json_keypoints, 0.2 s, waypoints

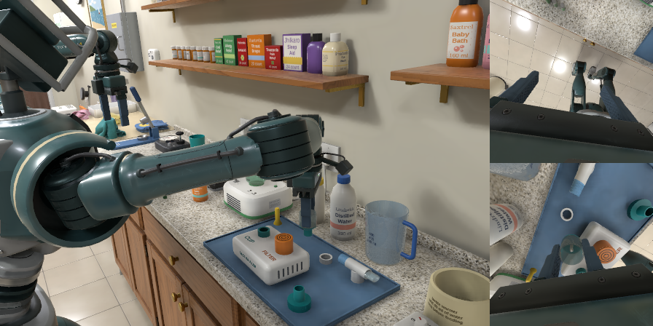R 515 -274 119, -1 -1 -100, -85 -52 1, 37. L 321 266 317, 0 0 -100, 0 -100 0, 110. Base. Camera -127 -842 547, 60 73 -32, 76 -65 -6
{"right": {"points": [516.0, -273.6, 238.8, 539.3, -259.5, 118.5, 490.9, -288.9, 119.0]}, "left": {"points": [320.6, 266.1, 436.7, 320.6, 201.0, 316.7, 320.5, 331.0, 316.7]}, "base": [0.0, 0.0, 0.000]}

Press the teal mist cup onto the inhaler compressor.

{"right": {"points": [470.4, -201.9, 263.8, 489.2, -190.0, 143.5, 448.8, -214.5, 144.0]}, "left": {"points": [320.7, 266.0, 436.7, 320.8, 201.0, 316.7, 320.6, 331.0, 316.7]}, "base": [-0.4, 0.5, 0.000]}
